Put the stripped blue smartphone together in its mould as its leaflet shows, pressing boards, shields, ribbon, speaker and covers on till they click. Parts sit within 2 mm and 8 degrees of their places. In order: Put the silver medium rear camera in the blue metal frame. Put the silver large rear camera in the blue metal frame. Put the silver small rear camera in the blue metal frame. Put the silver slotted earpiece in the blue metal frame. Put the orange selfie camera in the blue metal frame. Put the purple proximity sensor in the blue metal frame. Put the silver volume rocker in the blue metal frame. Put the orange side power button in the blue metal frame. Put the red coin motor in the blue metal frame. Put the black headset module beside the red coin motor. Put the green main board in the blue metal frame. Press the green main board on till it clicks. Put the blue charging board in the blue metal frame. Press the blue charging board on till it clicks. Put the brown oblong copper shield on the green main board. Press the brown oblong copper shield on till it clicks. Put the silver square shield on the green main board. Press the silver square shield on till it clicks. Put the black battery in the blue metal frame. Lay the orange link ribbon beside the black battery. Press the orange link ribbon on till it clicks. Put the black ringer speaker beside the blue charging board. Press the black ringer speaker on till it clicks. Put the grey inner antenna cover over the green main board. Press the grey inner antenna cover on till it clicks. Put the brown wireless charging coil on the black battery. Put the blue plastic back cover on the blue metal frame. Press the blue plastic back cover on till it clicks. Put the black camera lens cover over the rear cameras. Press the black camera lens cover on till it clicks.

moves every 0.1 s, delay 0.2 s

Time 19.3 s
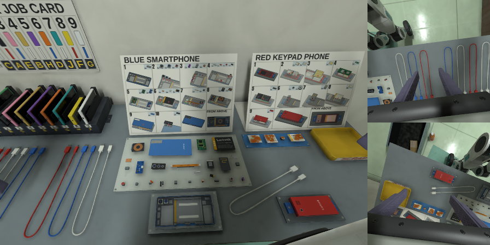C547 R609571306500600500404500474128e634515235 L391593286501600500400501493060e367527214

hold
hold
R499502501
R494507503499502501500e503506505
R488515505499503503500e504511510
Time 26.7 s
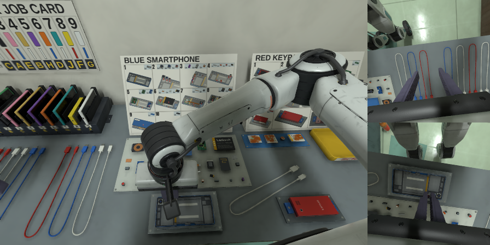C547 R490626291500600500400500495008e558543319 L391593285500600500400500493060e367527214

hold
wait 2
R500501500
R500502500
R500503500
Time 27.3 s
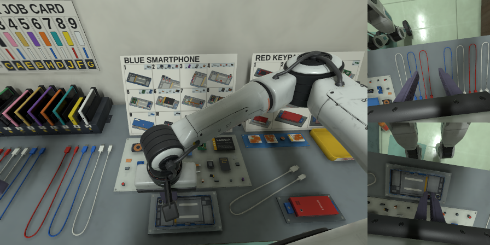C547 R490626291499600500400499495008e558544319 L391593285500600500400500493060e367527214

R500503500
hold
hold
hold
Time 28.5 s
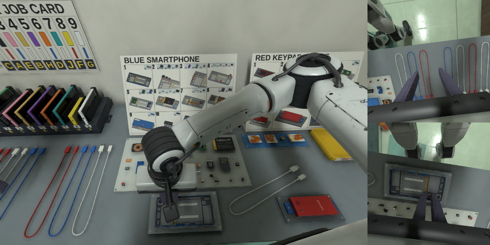C547 R490628291499600500400499495012e559545319 L391593285500600500400500493060e366527214

hold
R500497500
R500494501500501500506e498493500
R499494502500508499500
R498496502500515500500
R496497504500518500500
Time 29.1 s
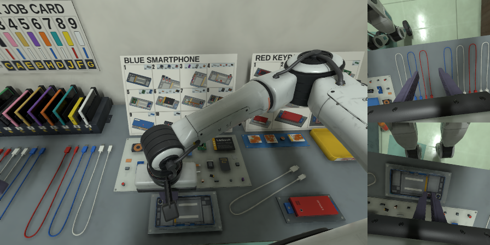C547 R490626292499600501400499497012e558543319 L391593286500600500400500493060e366527214

R495497506500519500500
R494498507500519500500
R495499507500519500500
R495499507500519500500
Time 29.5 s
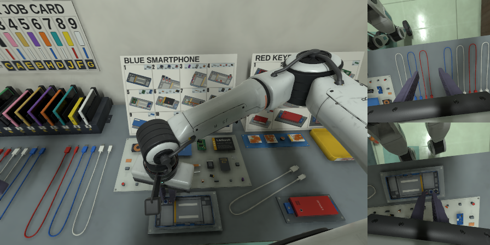C547 R488625294500600501403500524018e557543319 L391593285500600500400500493060e367527214

R494500508500518500500
R494500508500518500500
R494500507500519500500
R494500507500519500500
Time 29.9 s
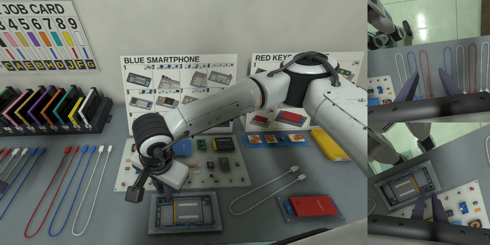C547 R486625297500600500414500551018e556544319 L391593285500600500400500493060e367527214

R494501507501518500500
R494502508501518500500
R494502507500518500500
R494502507500519501500
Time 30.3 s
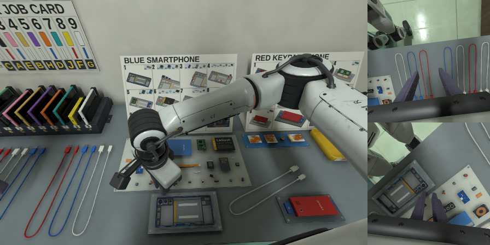C547 R483625300501600501434500575018e554545319 L391593285500600500400500493060e367527214

R495502507500519501500
R495503507500518500500
R495504506500518500500
R495505505501519500500
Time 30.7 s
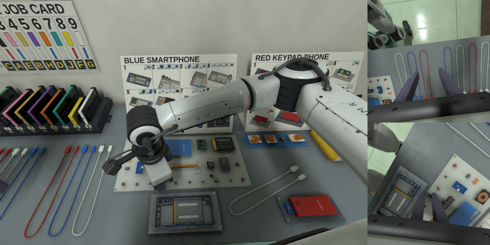C547 R480626303500600500458500591018e553547319 L391593285500600500400500493060e366527214

R497505504500519500500
R499504502500518500500
R499503501500517500500
R499502501500511500500
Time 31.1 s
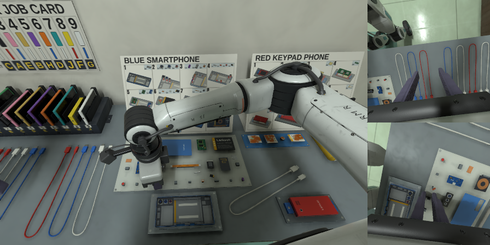C547 R479628305501600500482500598018e552549318 L391593285500600500400500493060e367527214

hold
hold
hold
R500502500
R500505500
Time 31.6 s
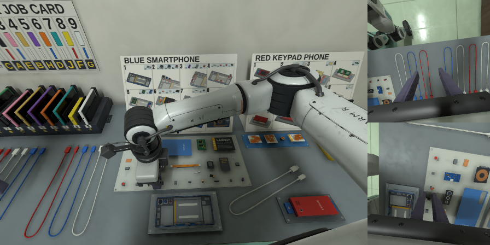C547 R479629305501600500495500600018e552550318 L391593285500600500400500493060e367527214

R500506500
R500505500
R500504500
R500503500
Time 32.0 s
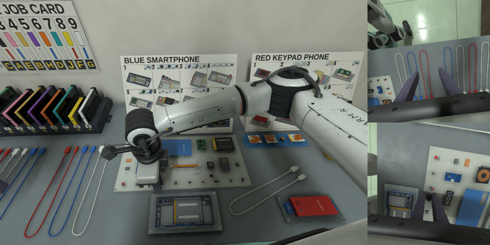C547 R479631305501600500495500600018e551551318 L391593285500600500400500493060e367527214

R500502500
hold
R500501500500500500494
hold
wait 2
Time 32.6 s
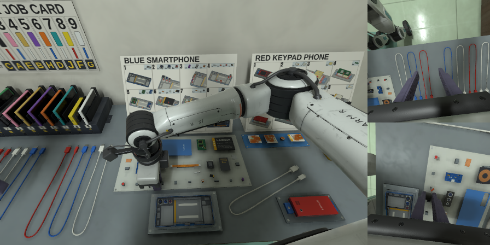C546 R479632306500600500495500600018e551551318 L391593286500600500400500493060e366527214

R500501500500500500495
hold
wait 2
R500494500
R501487500
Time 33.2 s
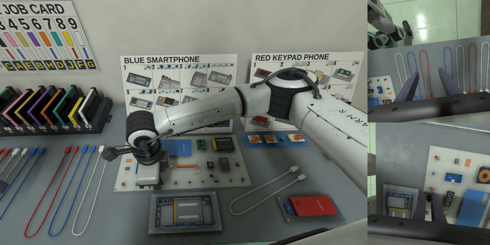C546 R479632305500600500495500600013e551551318 L391593285500600500400500493060e366527214

R504483504
R509484508
R516491514
R520499517
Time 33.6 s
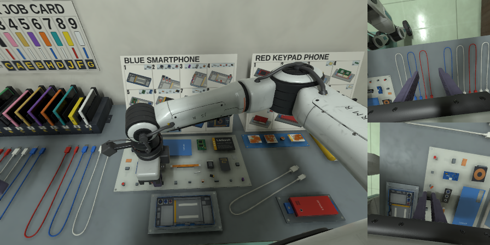C546 R480626307500600500495500600013e553549319 L391593285500600500400500493060e367527214

R516506515
R510510509
R504511504
R501510501501500501500e502501500
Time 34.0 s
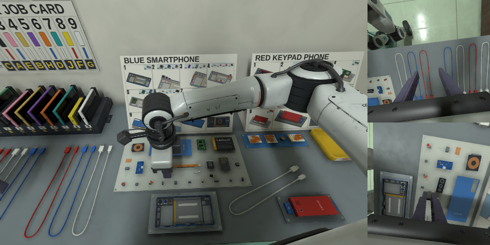C547 R487627313500600500495500600013e561548319 L391593285500600500400500493060e366527214

R500505500500500507500
R500500501500500513500
R501499500499500517500
R500498499499500517500
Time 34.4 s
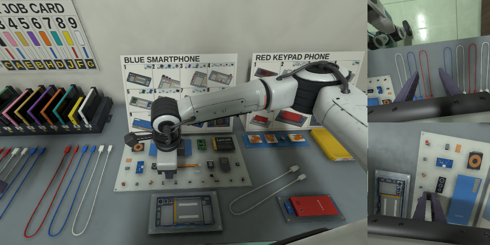C547 R488629313494600500495499600013e564548319 L391593285500600500400500493060e367527214

R500498500499500517500
R500499500499500517500
R501499500499500517500
R501498499499500516500
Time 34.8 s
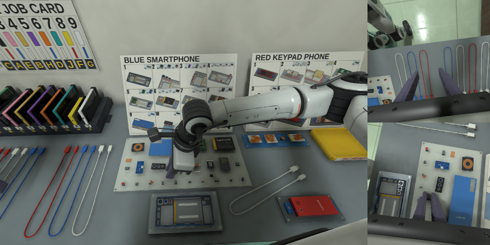C547 R488628313469595499495499600013e581552315 L391593286500600500400500493060e367527214

R501498500499500517500
R501499500499500517500
R501499499499500517500
R500499499499500517500
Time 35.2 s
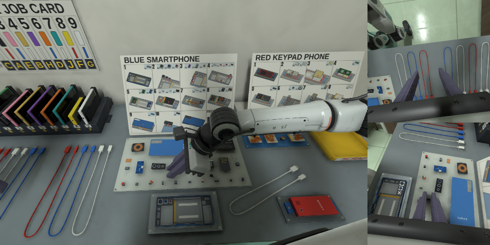C547 R488628313443582498495500600013e600557306 L391593285500600500400500493060e367527214

R501499500499500517500
R502499501499500516500
R501499500499500516500
R501499500499500517500
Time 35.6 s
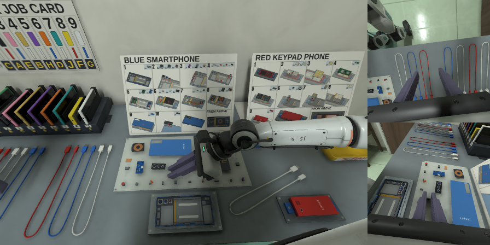C547 R489627313427568496495500600013e607559299 L391593285500600500400500493060e367527214

R501499500500500517500
R502500501500500516500
R501503500500500510500
R500505500
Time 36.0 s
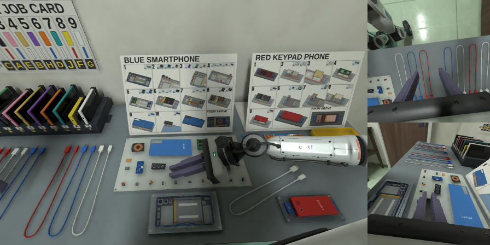C547 R489627313411546496495500600013e614569288 L391593285500600500400500493060e366527214

R499504500
hold
hold
hold
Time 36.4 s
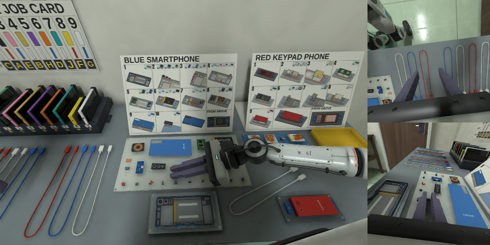C547 R489628314410543496495500600013e613572286 L391593285500600500400500493060e367527214

hold
R500500500500500500510
R500500500500500500505
hold
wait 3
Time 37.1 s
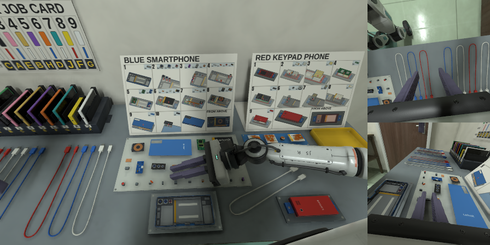C547 R489628314410543496495500600018e613572286 L391593285500600500400500493060e367527214

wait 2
R500496500
R500493499500500499500
R500494499501500493500
R500497500501500486500
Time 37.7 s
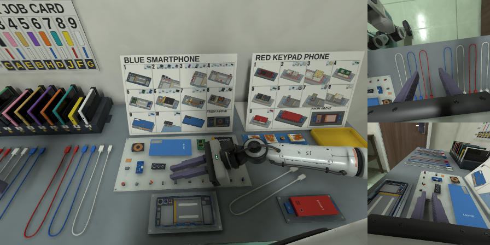C547 R489627313410543496495500600018e614570287 L391593285500600500400500493060e367527214

R501497501501500482500
R502497500500500481500e487466527
R503497501500500481500
R504498502501500481500
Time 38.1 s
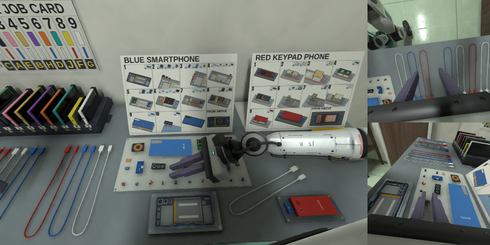C547 R489626313421561496495499600018e610556298 L391593285500600500400500493060e367527214

R504499501501500481500
R504499501501500481500
R504500501501501481500e472484521
R504500500501501481500e468484521
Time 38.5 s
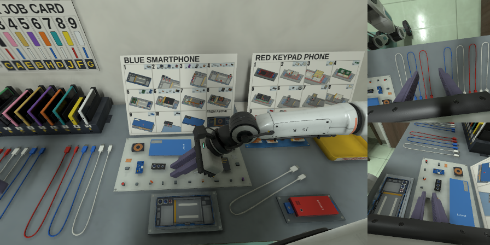C547 R491625313438578497495499600018e604552304 L391593285500600500400500493060e367527214

R504501500500500481500
R504502500500500481500
R503502500501500481500
R502503500501499481500
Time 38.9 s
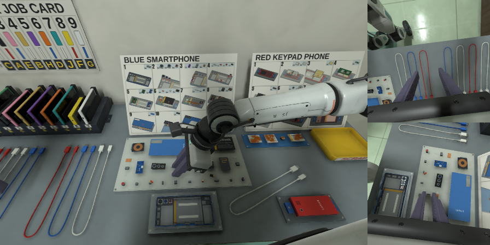C547 R493625314462593499495499600018e591545312 L391593285500600500400500493060e367527214

R501503500501499481500
R500503499501500482500
R500503500501500488500
R500505500
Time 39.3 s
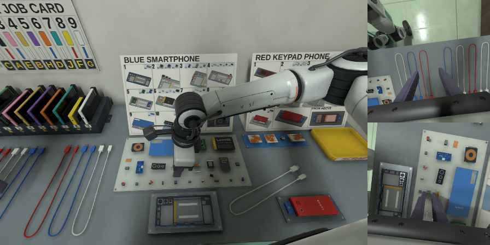C547 R494626314493600500494499600018e569541319 L391593285500600500400500493060e367527214

R501505500
hold
hold
hold
